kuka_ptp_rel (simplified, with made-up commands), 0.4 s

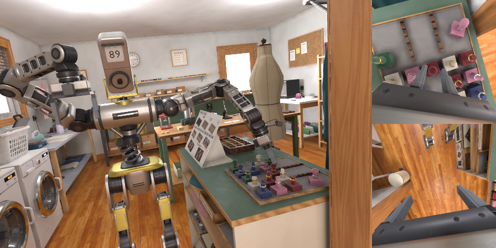R joints 138 35 -105 97 -50 100 -120, 378 -142 385, 0 0 -100, 0 100 0, 110. L joints -5 104 -22 95 -98 53 70, 369 595 89, 18 30 -94, 86 -52 0, 34. Torso joints 476. Base. Camera 1170 57 447, -96 21 -17, 23 97 -12

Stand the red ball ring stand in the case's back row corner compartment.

R: PTP_REL {A1 0.02, A2 0.11, A3 0.00, A4 0.09, A5 -0.01, A6 -0.01, A7 -0.01}
L: PTP_REL {A1 -3.61, A2 -5.48, A3 3.38, A4 -1.73, A5 -5.30, A6 0.10, A7 -0.13}
